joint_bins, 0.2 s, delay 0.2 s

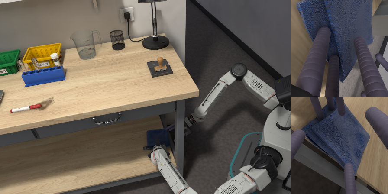R joints 113 21 56 106 13 27 3, 672 138 332, 59 66 -47, 31 35 88, 100. L joints 61 63 115 95 -58 -47 -118, 723 234 274, 49 -67 -56, 33 -45 83, 43. Torso joints 48. Camera 97 1112 1605, 48 -61 -64, -83 -56 -9

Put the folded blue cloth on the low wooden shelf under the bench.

128 127 129 131 127 132 128 221 132 128 127 128 129 124 131 95 128
